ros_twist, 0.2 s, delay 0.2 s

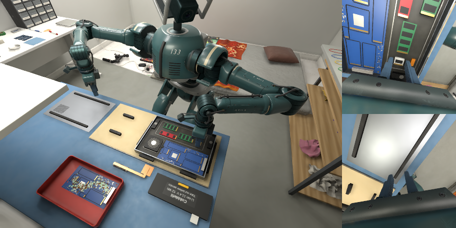R 401 -237 91, 1 0 -100, -51 -86 -1, 30. L 292 326 38, 0 1 -100, -97 -26 0, 32. Base. Camera 688 481 637, -54 -42 -73, -62 78 0

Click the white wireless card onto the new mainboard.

right_twist: {linear: {x: 0.000, y: 0.000, z: 0.000}, angular: {x: 0.00, y: 0.00, z: 0.00}}
right_gripper: {position: 0.030}
left_twist: {linear: {x: 0.000, y: 0.000, z: 0.000}, angular: {x: 0.00, y: 0.00, z: 0.00}}
left_gripper: {position: 0.032}
cmd_vel: {linear: {x: 0.000, y: 0.000}, angular: {z: 0.00}}
